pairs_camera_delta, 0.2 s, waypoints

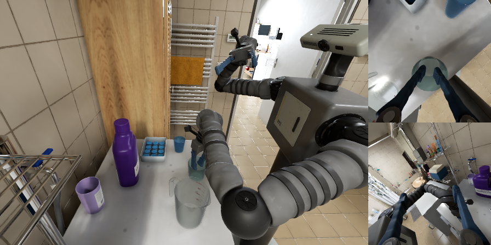R 192 -213 635, -42 61 -67, -83 5 56, 124. L 61 194 775, -13 79 59, 79 -28 55, 22. Camera 627, 5 -86 -50

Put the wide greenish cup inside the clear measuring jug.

R: position x=+0 y=+0 z=+0 | L: position x=+0 y=+2 z=+2 grip=+29
